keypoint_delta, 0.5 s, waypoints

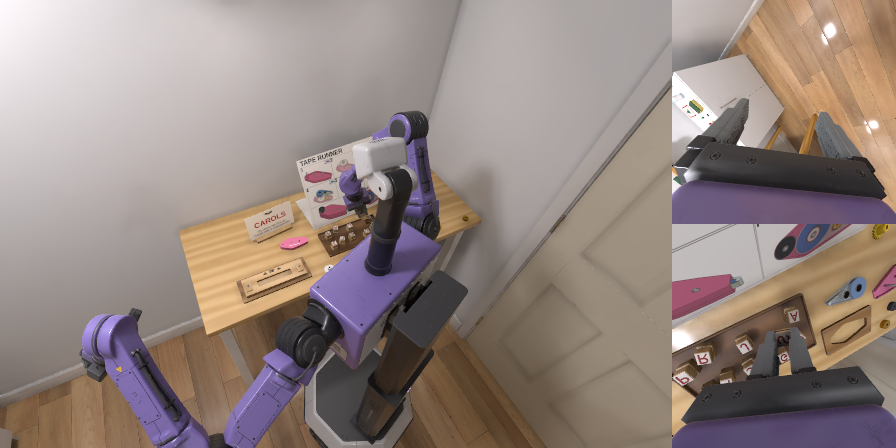R 147 1055 965, 31 94 15, 91 -34 26, 19. L -494 857 260, -40 91 -5, 86 36 -36, 94. Base. Camera 1142, 3 76 65, 100 -4 0

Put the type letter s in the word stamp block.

R489462466479501495437520501 L500500500501499500501499500 B500500500
